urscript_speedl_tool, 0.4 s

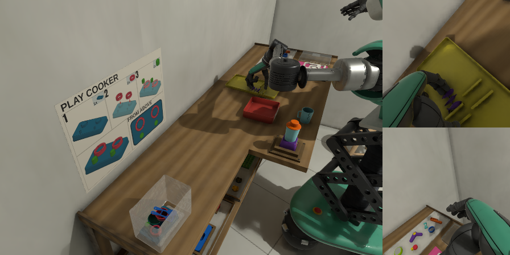R 799 344 1439, -75 64 14, 10 -10 99, 96, tips 15 -12 123, 21 106 124, 4 106 125, -13 107 122, -28 104 102. L 334 623 1186, 13 98 -16, 78 -20 -60, 60, tips 15 -10 125, 24 -84 125, 6 -84 125, -10 -41 66, -21 -39 60. Base. Camera 650, 0 60 80, 100 0 0

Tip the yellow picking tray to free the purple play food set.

speedl(in_tool([0.000, 0.000, 0.000, 0.00, 0.00, 0.00]), a=5) # right
rq_move(0) # right
set_thumb([0.000, 0.000, 0.000]) # right
set_index([0.000, 0.000, 0.000]) # right
set_middle([0.000, 0.000, 0.000]) # right
set_ring([0.000, 0.000, 0.000]) # right
set_little([0.000, 0.000, 0.000]) # right
speedl(in_tool([-0.008, 0.008, 0.006, 0.02, 0.01, 0.31]), a=5) # left
rq_move(97) # left
set_thumb([0.000, 0.000, 0.000]) # left
set_index([0.000, 0.000, 0.000]) # left
set_middle([0.000, 0.000, 0.000]) # left
set_ring([0.000, 0.000, 0.000]) # left
set_little([0.000, 0.000, 0.000]) # left
set_base([0.000, 0.000, 0.000])
